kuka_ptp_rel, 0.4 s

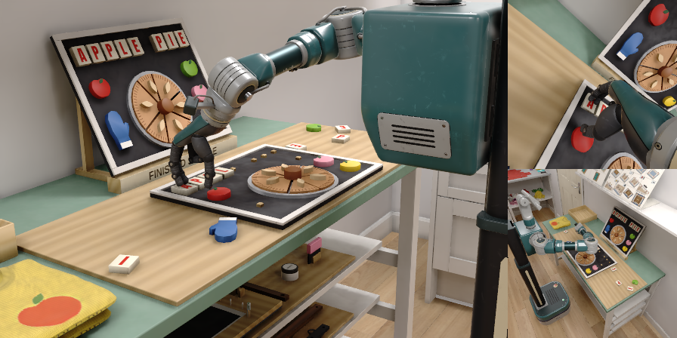R joints 87 31 -101 110 -130 76 -92, 528 -1 51, -7 0 -100, 100 0 -7, 52, tips 15 14 124, 24 80 126, 6 81 126, -10 40 66, -22 39 59. Torso joints 632. Base. Camera -315 965 480, 56 -77 -30, -81 -58 -2

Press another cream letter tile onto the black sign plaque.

PTP_REL {A1 -1.47, A2 -0.76, A3 -1.65, A4 -2.05, A5 -7.91, A6 -1.99, A7 1.99}
GRIP(51.4)
SET_index({index_x 0.0, index_y -0.3, index_z -1.1})
SET_middle({middle_x 0.1, middle_y -0.8, middle_z -0.7})
